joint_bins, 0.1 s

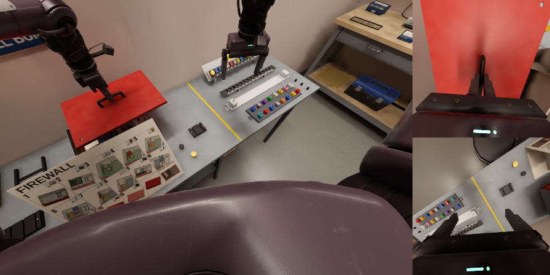R joints 135 27 -132 89 -74 39 142, 536 -200 340, 0 0 -100, 0 100 0, 110. L joints 123 32 -135 75 -71 33 -114, 584 293 262, 0 0 -100, -88 -47 0, 9. Torso joints 812. Base. Camera 123 -9 665, 48 -8 -87, -17 -99 0

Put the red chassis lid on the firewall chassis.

128 128 128 128 128 128 128 255 120 137 131 126 128 120 121 1 128 128 128 128
